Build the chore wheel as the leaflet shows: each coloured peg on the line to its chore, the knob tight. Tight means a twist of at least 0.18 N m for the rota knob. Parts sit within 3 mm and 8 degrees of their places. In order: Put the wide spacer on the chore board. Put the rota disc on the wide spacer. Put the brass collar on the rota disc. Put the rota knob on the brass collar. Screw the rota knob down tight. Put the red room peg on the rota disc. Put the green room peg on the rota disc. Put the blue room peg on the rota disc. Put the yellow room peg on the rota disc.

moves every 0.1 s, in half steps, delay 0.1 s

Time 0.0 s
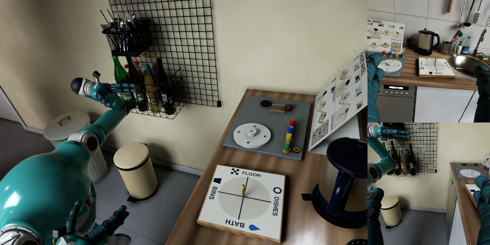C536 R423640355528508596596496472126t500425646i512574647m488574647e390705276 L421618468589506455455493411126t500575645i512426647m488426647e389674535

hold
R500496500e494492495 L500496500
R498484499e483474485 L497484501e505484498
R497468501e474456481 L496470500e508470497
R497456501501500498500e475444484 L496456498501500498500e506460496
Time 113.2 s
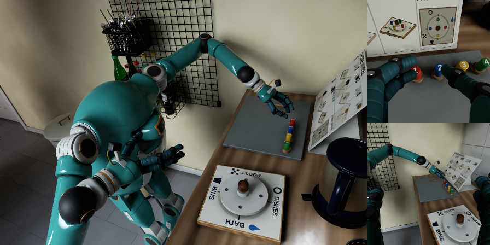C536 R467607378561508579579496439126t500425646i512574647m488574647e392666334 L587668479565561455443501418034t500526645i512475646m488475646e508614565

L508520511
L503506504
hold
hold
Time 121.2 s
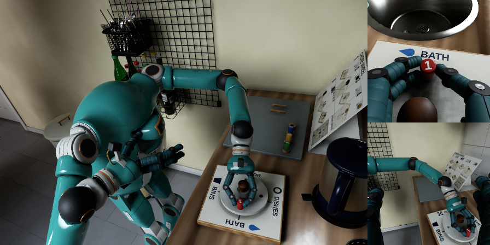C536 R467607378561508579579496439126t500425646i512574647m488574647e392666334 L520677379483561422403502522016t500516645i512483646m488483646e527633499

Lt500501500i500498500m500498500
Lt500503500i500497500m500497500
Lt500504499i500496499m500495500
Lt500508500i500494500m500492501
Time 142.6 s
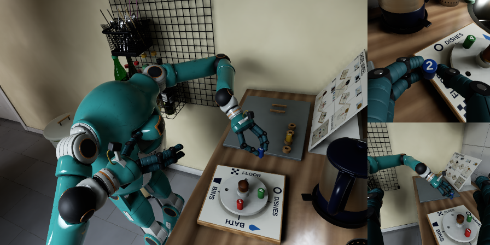C536 R467607378561508579579496439126t500425646i512574647m488574647e392666334 L546665424544559432416500445016t500518645i512485647m488485647e524631538

L435518432500514500500e512520433
L447522444500512500500
L464524463500508500500
L483522481
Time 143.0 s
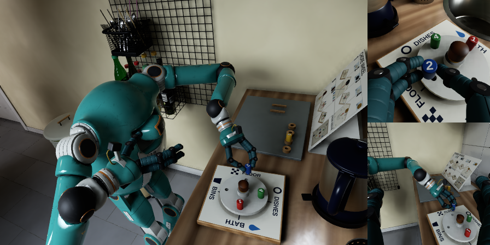C536 R467607378561508579579496439126t500425646i512574647m488574647e392666334 L531669408536559428410500455016t500518645i512485647m488485647e527636524

L494510493
L498502499
Lm500507497
hold
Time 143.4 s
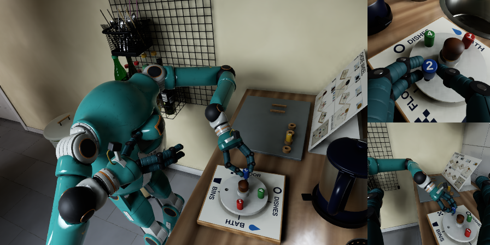C536 R467607378561508579579496439126t500425646i512574647m488574647e392666334 L529671406535559427410500456016t500518645i512485647m488485647e527638521

hold
L502504501502500501500
L502506501504500502500
L500506500504500502500
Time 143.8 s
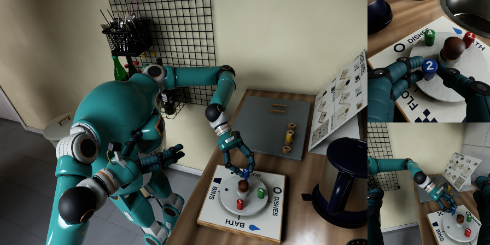C536 R467607378561508579579496439126t500425646i512574647m488574647e392666334 L530672407535560428410500456016t500518645i512485646m488486646e527638521

L500508500
L501510503502500501500
L501510503
L500508500
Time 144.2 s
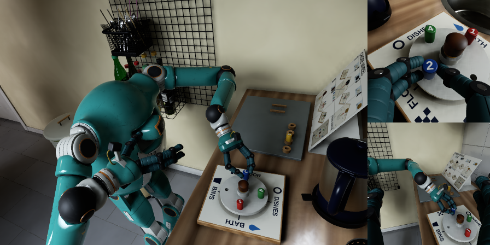C536 R467607378561508579579496439126t500425646i512574647m488574647e392666334 L530674407535561429410500456016t500518645i512485646m488486646e527639521

L500508500
L500508500
L500510500
L500510500
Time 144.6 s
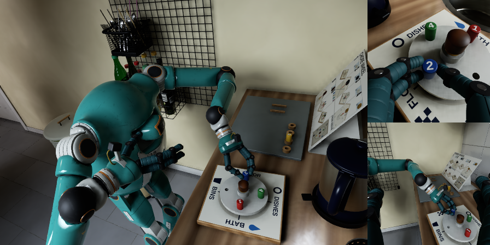C536 R467607378561508579579496439126t500425646i512574647m488574647e392666334 L530676407535561429410500456016t500518645i512485646m488486646e527640521

L500508500
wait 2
Lt500496499i500503499m500503499
Lt500501500i500501500m500501500
Lt500502500i500498500m500499500
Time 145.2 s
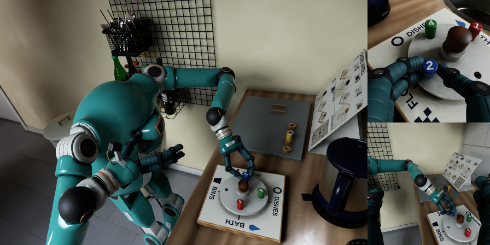C536 R467607378561508579579496439126t500425646i512574647m488574647e392666334 L530677407535561429410500456016t500519646i512485646m488485646e527641521

Lt500503500i500497500m500497500
Lt500503500i500496500m500496500
Lt500506500i500492500m500490500
Lt500504500i500493500m500489501
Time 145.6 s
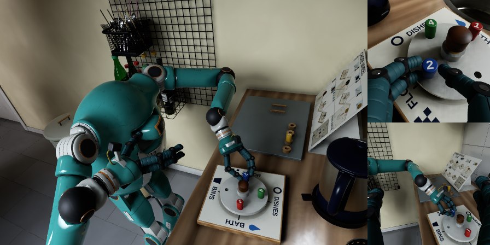C536 R467607378561508579579496439126t500425646i512574647m488574647e392666334 L530677407535561429410500456023t500522646i512482647m488483646e527641521

Lm500489501
Lm500492501
Lm500494501
L500488500i500499500m500498500
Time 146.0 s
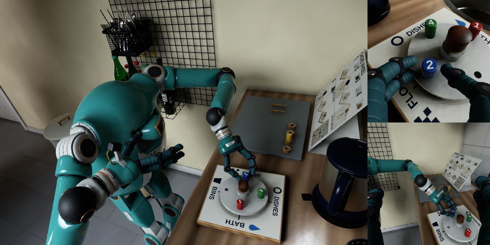C536 R467607378561508579579496439126t500425646i512574647m488574647e392666334 L530677407535561429410500456035t500526646i512476647m488472647e527641521

L500468500m500502500
L512452512500496500500m500504500
L533444533500490500500
L552454554498486499500
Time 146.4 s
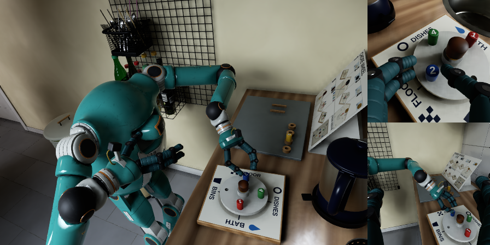C536 R467607378561508579579496439126t500425646i512574647m488574647e392666334 L532669409536561430411500454034t500526646i512475647m488474647e527637522

L564476570498482499500e491470565
L570494576500478500500e486478566
L572500576500476500500e482488560
L572502576499474497500e481492558
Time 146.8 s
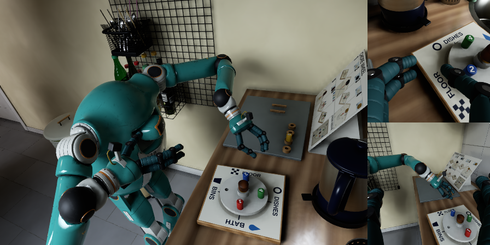C536 R467607378561508579579496439126t500425646i512574647m488574647e392666334 L546664425547561435419500441034t500526646i512475647m488475647e525631535

L571512578499472497500e482496551
L572512576499472497500
L572512576500474500500
L570516576500476500500
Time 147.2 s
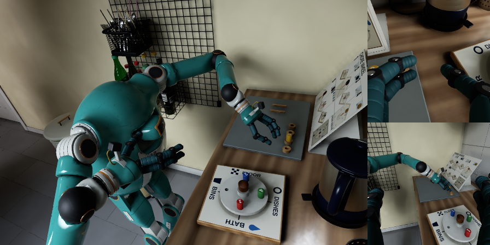C536 R467607378561508579579496439126t500425646i512574647m488574647e392666333 L562666442560559446433500426034t500526646i512475647m488475647e521629547

L569522575501480498500
L559524563499484497500
L543522545498490499500
L524518525500494500500
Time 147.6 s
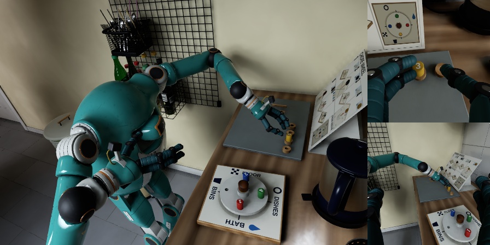C536 R467607378561508579579496439126t500425646i512574647m488574647e392666333 L576671457567559454443500418034t500526646i512475647m488475647e517629555

L509508509
L502502501
hold
hold
L504512495
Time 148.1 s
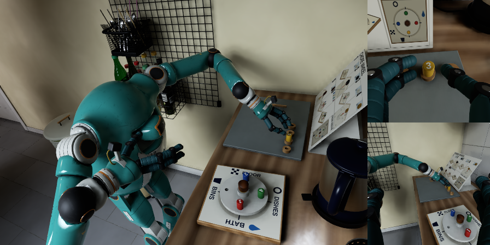C536 R467607378561508579579496439126t500425646i512574647m488574647e392666333 L579673459568559455445500417034t500526646i512475647m488475647e516630556

L510526494
L512532493e506514487
L511528492
L508522493
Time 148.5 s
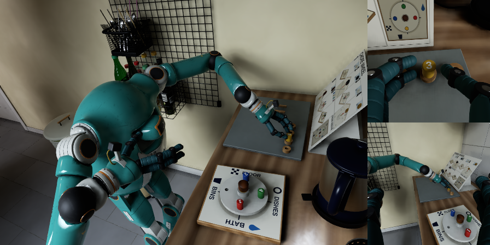C536 R467607378561508579579496439126t500425646i512574647m488574647e392666333 L581678458567559455445500417034t500526646i512475647m488475647e517632554

L506518496
L504508497
hold
hold
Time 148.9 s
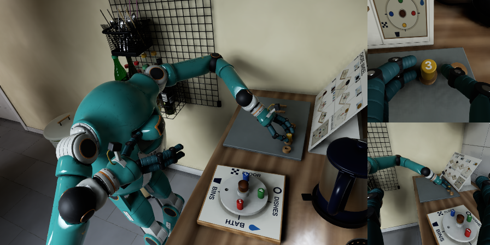C536 R467607378561508579579496439126t500425646i512574647m488574647e392666334 L582681457567559455445500417034t500526646i512475647m488475647e518635552

Lt500495500i500504500m500505500
Li500505500
Lt500495500i500505500m500506500
Lt500495500i500505500m500506500
Lt500495500i500505500m500506500
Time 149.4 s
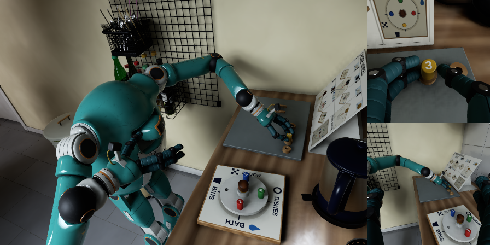C536 R467607378561508579579496439126t500425646i512574647m488574647e392666334 L582681457567559455445500417023t500520646i512480647m488480647e518635552

Lt500495500i500505500m500506500
Lt500499500i500505500m500501500
Lt500497499i500502499m500503499
Lt500493497i500503498m500505498
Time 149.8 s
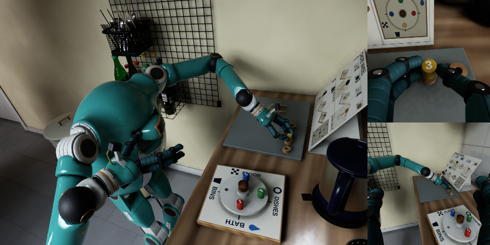C536 R467607378561508579579496439126t500425646i512574647m488574647e392666334 L582681457568559455445500417018t500518646i512483647m488483647e518635552

Lt500490496i500505497m500507497
Li500505498
hold
L500498500t500492497i500506499
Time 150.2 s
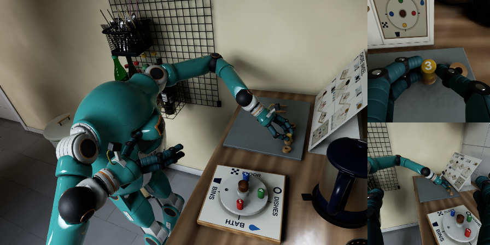C536 R467607378561508579579496439126t500425646i512574647m488574647e392666334 L582681457567559455445500417016t500517645i512483646m488484647e518635552

L500486500
L499468497
L491448491500504500500
L478436481500508500500
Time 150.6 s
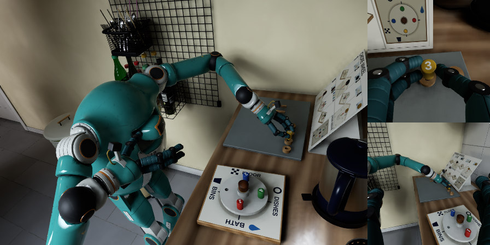C536 R467607378561508579579496439126t500425646i512574647m488574647e392666334 L581676456567559455445500417016t500517645i512484647m488484647e518633553

L457438464500512500500
L440452449500516500500
L431468441500518500500e512486479
L425480438500520500500
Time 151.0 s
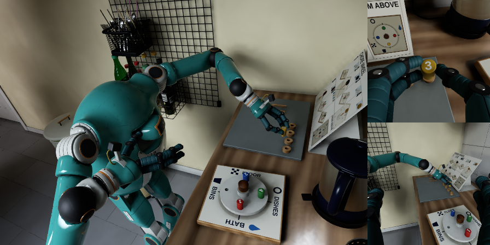C536 R467607378561508579579496439126t500425646i512574647m488574647e392666334 L571664448563559449436500423016t500517645i512484647m488484647e519628551

L424486437500522500500
L424490437499522502500
L424494437499524502500
L424496435500524500500
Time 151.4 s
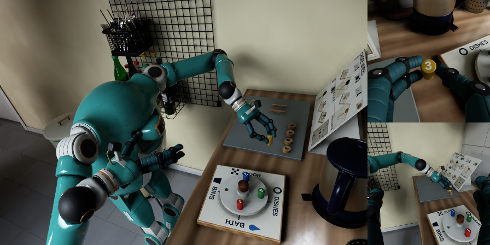C536 R467607378561508579579496439126t500425646i512574647m488574647e392666333 L554661433553559439425500434016t500517645i512484647m488484647e522627545

L424498435500524500500e516504452
L424500437500524500500e515504450
L424502437500522500500e512510446
L424506437499522502500e512514442
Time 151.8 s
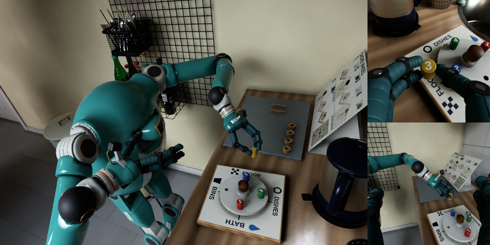C536 R467607378561508579579496439126t500425646i512574647m488574647e392666333 L536661419541559430414500449016t500517645i512484647m488484647e526629534

L425508438499522502500
L425516438500520500500
L429520440498516499500
L436534448500514500500
